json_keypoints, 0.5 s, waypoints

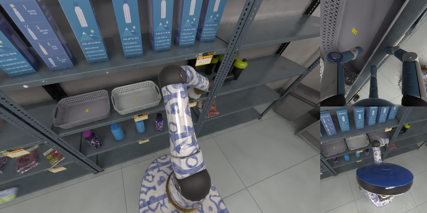R 573 -279 428, 57 0 -82, -82 1 -57, 60, tips 0 -38 147, 33 19 147, -33 19 147. Base. Camera 14 126 1062, 62 -21 -75, -32 -95 0
{"arm": {"points": [504.9, -278.9, 526.9, 605.8, -279.8, 450.6, 540.0, -279.0, 405.4], "thumb": [0.0, -38.3, 146.6], "index": [32.7, 18.8, 146.8], "middle": [-32.6, 19.0, 147.0]}, "base": [0.0, 0.0, 0.000]}

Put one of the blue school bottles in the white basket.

{"arm": {"points": [476.3, -278.9, 602.8, 584.6, -279.2, 537.3, 523.5, -278.2, 485.4], "thumb": [0.0, -39.1, 146.7], "index": [32.3, 18.9, 146.7], "middle": [-32.5, 19.1, 146.7]}}
